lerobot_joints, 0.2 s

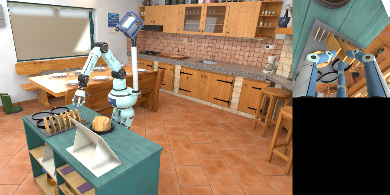R joints -11 29 109 -9 18 16, 541 102 190, 33 3 -94, 94 6 33, 31, tips 0 -23 147, 20 12 146, -20 12 147. Torso joints 311. Base. Camera 1349 1705 897, -69 -65 -34, -69 72 3
{"j1.pos": -11.4, "j2.pos": 28.8, "j3.pos": 109.2, "j4.pos": -9.0, "j5.pos": 18.0, "j6.pos": 15.8, "grip.pos": 22, "thumb_x.pos": 0.0, "thumb_y.pos": -23.4, "thumb_z.pos": 146.7, "index_x.pos": 19.8, "index_y.pos": 11.8, "index_z.pos": 146.1, "middle_x.pos": -20.3, "middle_y.pos": 11.7, "middle_z.pos": 146.5, "t1.pos": 311.3, "forward.pos": 0.0, "left.pos": 0.0, "turn_left.pos": 0.0}

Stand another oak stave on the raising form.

{"j1.pos": -9.9, "j2.pos": 29.2, "j3.pos": 109.0, "j4.pos": -12.3, "j5.pos": 18.1, "j6.pos": 20.1, "grip.pos": 22, "thumb_x.pos": 0.0, "thumb_y.pos": -23.4, "thumb_z.pos": 146.8, "index_x.pos": 19.6, "index_y.pos": 11.2, "index_z.pos": 145.9, "middle_x.pos": -19.6, "middle_y.pos": 12.1, "middle_z.pos": 145.9, "t1.pos": 311.3, "forward.pos": -0.2, "left.pos": 0.0, "turn_left.pos": 0.0}
